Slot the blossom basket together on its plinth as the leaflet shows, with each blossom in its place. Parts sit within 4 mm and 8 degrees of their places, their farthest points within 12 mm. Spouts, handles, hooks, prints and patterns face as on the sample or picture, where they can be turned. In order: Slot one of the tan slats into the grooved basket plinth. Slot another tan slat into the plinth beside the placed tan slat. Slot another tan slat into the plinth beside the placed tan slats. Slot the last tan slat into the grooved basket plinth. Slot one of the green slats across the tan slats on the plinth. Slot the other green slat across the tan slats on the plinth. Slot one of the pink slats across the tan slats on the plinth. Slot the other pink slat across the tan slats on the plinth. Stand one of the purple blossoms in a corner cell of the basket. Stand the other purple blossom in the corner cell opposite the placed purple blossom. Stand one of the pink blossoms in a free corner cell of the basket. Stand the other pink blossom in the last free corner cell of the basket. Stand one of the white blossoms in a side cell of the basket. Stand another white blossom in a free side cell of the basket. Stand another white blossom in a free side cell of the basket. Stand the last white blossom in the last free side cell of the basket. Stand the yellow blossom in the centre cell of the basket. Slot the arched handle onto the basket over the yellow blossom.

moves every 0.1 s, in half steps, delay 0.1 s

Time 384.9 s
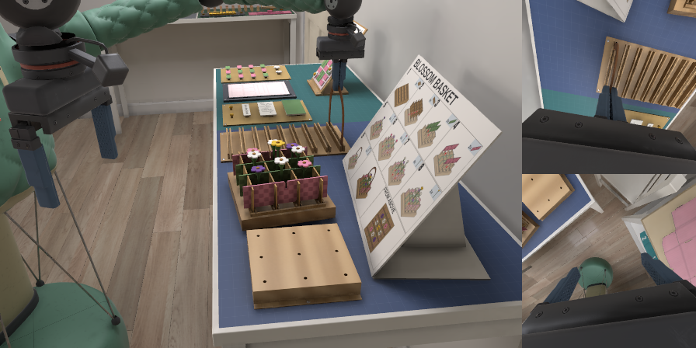C530 R441568369500600500475500403110e323490328 L543595530500600500400500491002e453540620

L492436490
L484422476500498500500e507472474
L471418449500496500500e509462462
L458424426500496500500e514462454
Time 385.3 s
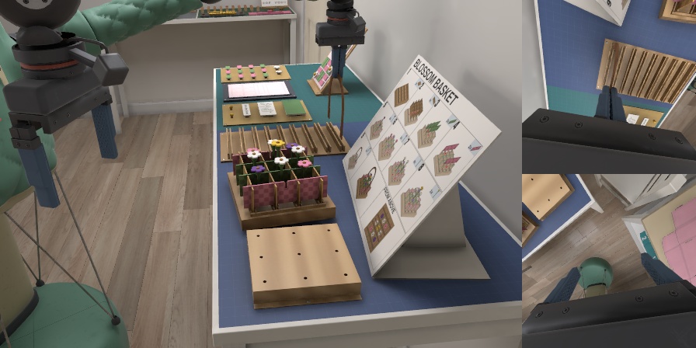C530 R441568369500600500475500403110e323490328 L542584528500600500400500490002e453536618

L449436408500496500500e519468445
L447448405e519470443
L447458403500496500500e521474438
L443458400500496500500e520474436
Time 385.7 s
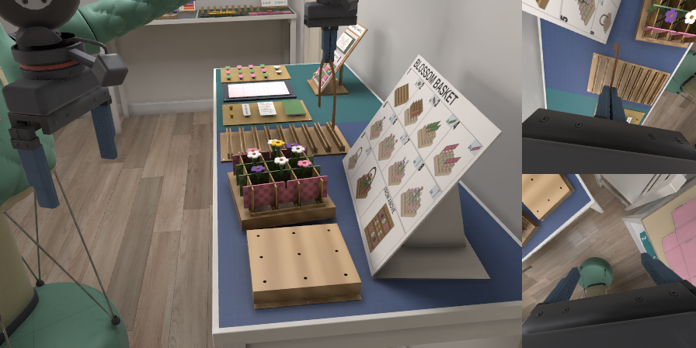C530 R441568369500600500475500403110e323490328 L533572511500600500401500487002e454528610

L443458400498496501500e521476434
L444460402498496501500e518472431
L445462404500496500500e517474429
L444460402500496500500e517474422
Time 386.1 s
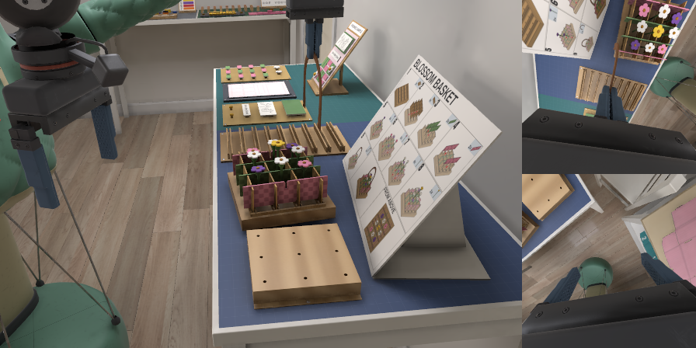C530 R441568369500600500475500403110e323490328 L521564490500600500401500484002e457521599

L444462402500496500500e516476421
L444468402498496501500e513478419
L445484404498496501500e514484421
L449502415498496501500e515494428
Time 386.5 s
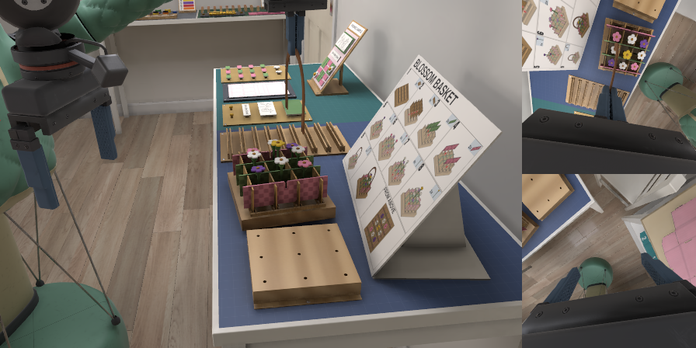C530 R441568369500600500475500403110e323490328 L510557470500600500402500482002e458514585

L464528441500496500500e516508448
L479546468e517522467
L492542490e515524483
L497528499
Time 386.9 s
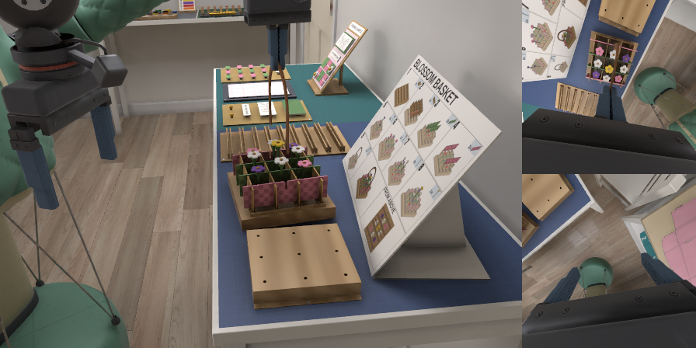C530 R441568369500600500475500403110e323489328 L502561456500600501402500479002e460513576

L499510503
hold
hold
hold
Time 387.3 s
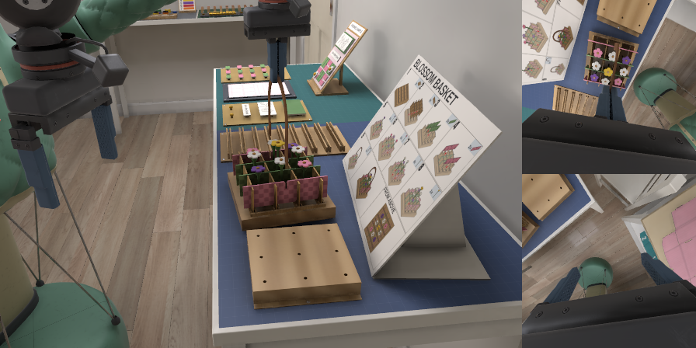C530 R441568369500600500475500403110e323490328 L502565456500600500402500479002e461515576

hold
hold
L498498505
L498498507
hold
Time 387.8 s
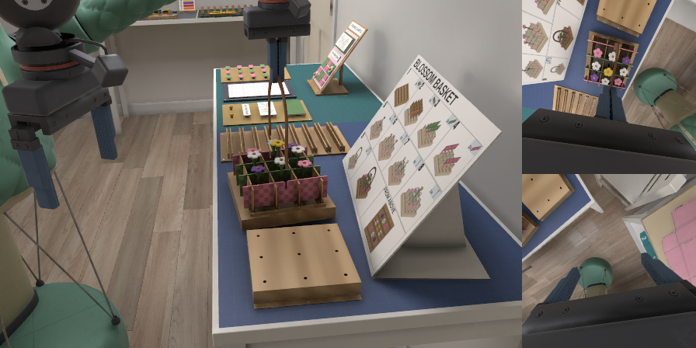C530 R441568369500600500475500403110e323490328 L502565456500600500402500479002e461515576

hold
hold
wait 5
L498496501
hold
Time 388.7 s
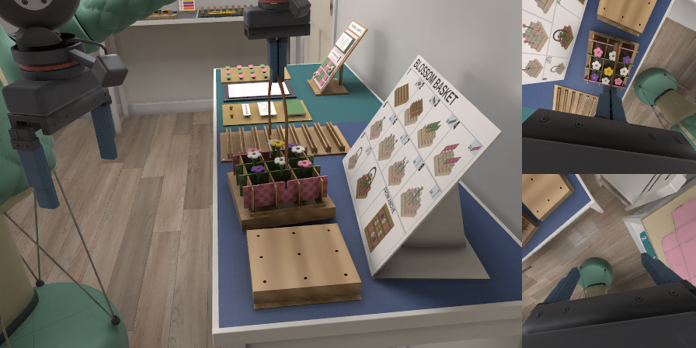C530 R441568369500600500475500403110e323490328 L502566456500600500402500479002e461515576

hold
hold
L496506501
L496518501
L496530501
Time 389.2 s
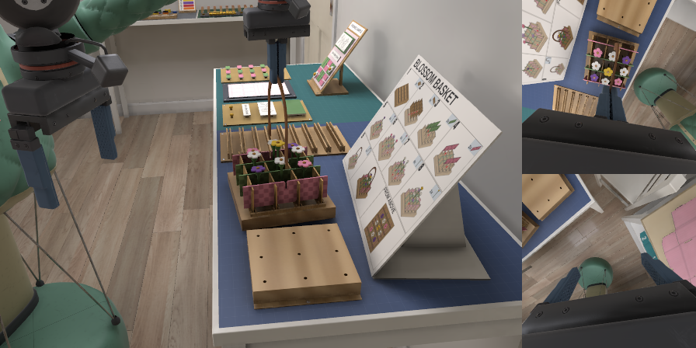C530 R441568369500600500475500403110e323490328 L502567456500600500402500479002e461515576

L499536503
L499540503e512524493
L497538503e510520494
L497530503e510518492
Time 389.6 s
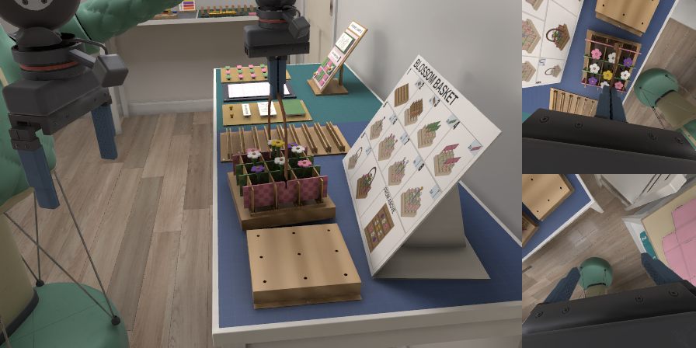C530 R441568369500600500475500403110e323490328 L502575456500600500402500479002e463519576

L499520503e508516493
L499510503
L499504503
hold
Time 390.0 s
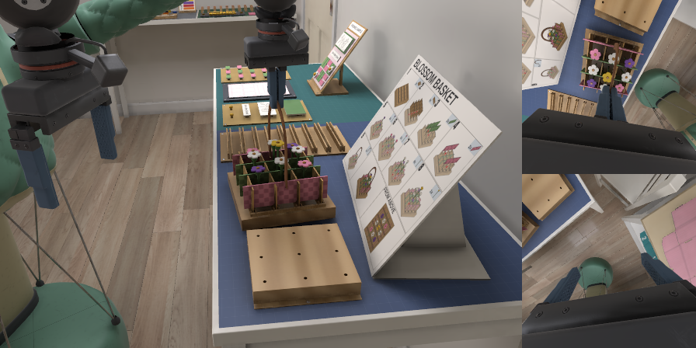C530 R441568369500600500475500403110e323490328 L502578456500600500402500479002e463520576

hold
L498502501
L498506501
L498508501
L499508503
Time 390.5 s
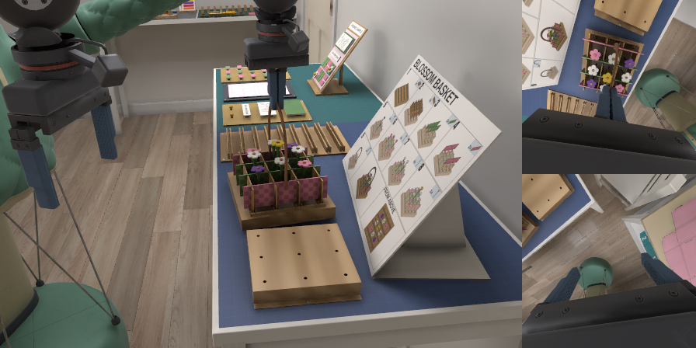C530 R441568369500600500475500403110e323490328 L502579456500600500402500479002e463521576

L499506503
L499506503
L497510503
L497514503
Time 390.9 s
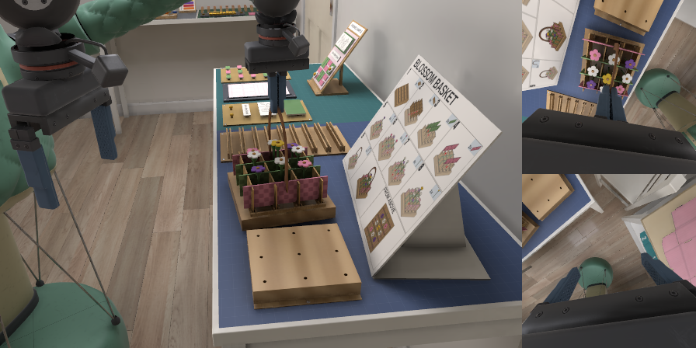C530 R441568369500600500475500403110e323490328 L502581456500600501402500479002e464521576

L499516503
L499514503
L498510501
hold
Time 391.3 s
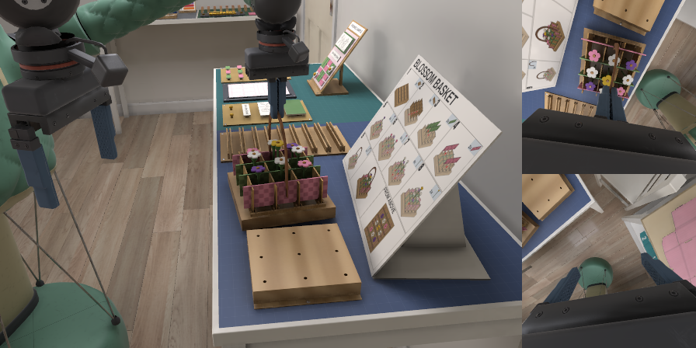C530 R441568369500600500475500403110e323490328 L502584456500600500402500479002e464523577

hold
L499498503
hold
hold
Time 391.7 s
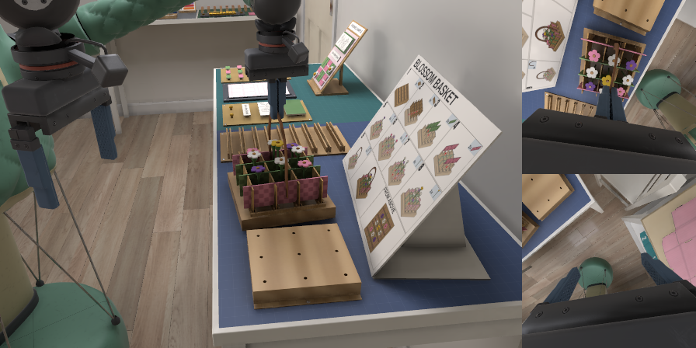C530 R441568369500600500475500403110e323490328 L502584456500600500402500479002e464523577

hold
L497496503
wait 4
L499496503500500500522
hold
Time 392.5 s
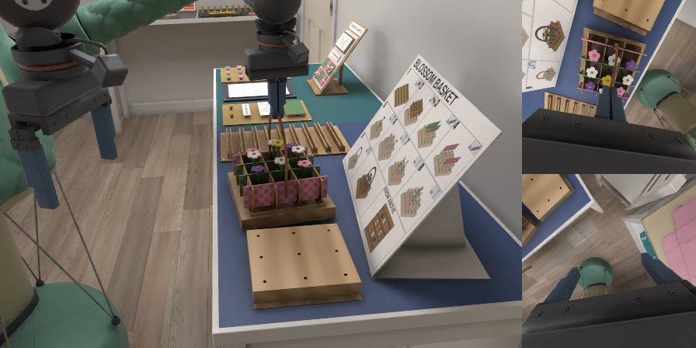C530 R441568369500600500475500403110e323490328 L502584456500600500402500479002e464523577

hold
hold
L498492501
L498484501
